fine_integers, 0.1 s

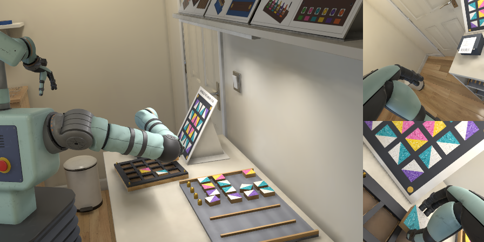R 534 -386 64, 0 0 -100, 55 -84 0, 35, tips 12 15 105, 17 63 105, 3 63 105. L 402 54 379, -1 0 -100, -100 0 1, 81, tips 13 10 103, 18 -89 104, 3 -90 105. Base. Camera -1067 -868 717, 92 25 -29, 24 -97 -8
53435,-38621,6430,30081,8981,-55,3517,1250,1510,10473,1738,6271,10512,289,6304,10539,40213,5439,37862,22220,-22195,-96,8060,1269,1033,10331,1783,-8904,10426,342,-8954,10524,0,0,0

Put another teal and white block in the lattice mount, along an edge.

54893,-35460,5935,30034,9253,60,2071,1250,3010,10173,1738,5471,10412,312,5780,10425,40200,5449,37863,22213,-22194,-84,8060,1269,1033,10331,1783,-8904,10426,343,-8954,10525,-7,-10,2
